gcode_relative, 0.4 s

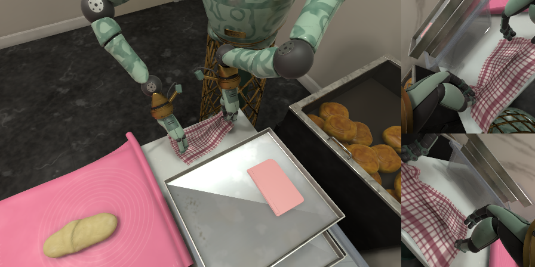R 372 -91 733, 1 2 -100, 65 76 2, 36, tips 12 15 105, 18 64 105, 4 64 105. L 235 21 756, -17 -15 -97, -72 -66 23, 0, tips 13 -36 103, 18 -47 105, 3 -46 104. Camera 682 93 1355, -50 -18 -85, -32 95 -1

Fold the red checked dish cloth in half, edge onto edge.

T1 G91 G1 X0.2 Y0.1 Z-19.5 A0.1 B-0.1 C0.1 S36.2
